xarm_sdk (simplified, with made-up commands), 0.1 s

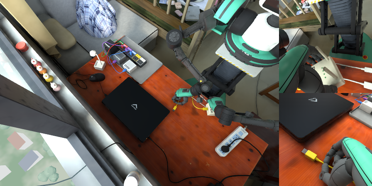R 502 -96 -4, 36 14 -92, 36 -93 0, 0, tips 18 39 106, 19 51 108, 7 45 63, -10 43 56, -22 42 51. L 400 87 74, -10 14 -98, 77 64 1, 63, tips 16 -8 124, 21 -86 125, 4 -86 125, -12 -85 122, -27 -84 109. Base. Camera 878 -27 878, -26 -31 -91, -71 70 -3
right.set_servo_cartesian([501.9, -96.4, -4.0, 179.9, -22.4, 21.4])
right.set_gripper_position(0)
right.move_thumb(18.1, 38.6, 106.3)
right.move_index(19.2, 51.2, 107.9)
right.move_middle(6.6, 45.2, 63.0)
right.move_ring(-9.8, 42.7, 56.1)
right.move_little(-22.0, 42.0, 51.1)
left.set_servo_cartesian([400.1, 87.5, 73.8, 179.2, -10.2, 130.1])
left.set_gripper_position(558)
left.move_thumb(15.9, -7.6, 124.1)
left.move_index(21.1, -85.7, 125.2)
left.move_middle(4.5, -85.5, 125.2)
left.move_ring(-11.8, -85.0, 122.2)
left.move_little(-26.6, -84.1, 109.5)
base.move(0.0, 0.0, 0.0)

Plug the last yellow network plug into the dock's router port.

right.set_servo_cartesian([501.3, -95.9, -0.4, 179.8, -22.4, 21.5])
right.set_gripper_position(3)
right.move_thumb(17.1, 32.6, 106.3)
right.move_index(18.2, 60.2, 107.9)
right.move_middle(6.6, 44.1, 66.0)
right.move_ring(-9.8, 41.7, 60.1)
right.move_little(-21.0, 41.0, 54.1)
left.set_servo_cartesian([400.2, 87.4, 74.3, 179.2, -10.2, 130.1])
left.set_gripper_position(424)
left.move_thumb(19.1, -67.6, 101.1)
left.move_index(19.8, -50.1, 117.3)
left.move_middle(4.7, -67.7, 121.7)
left.move_ring(-11.9, -76.9, 121.1)
left.move_little(-25.7, -80.0, 110.4)
base.move(0.0, -0.2, 0.0)
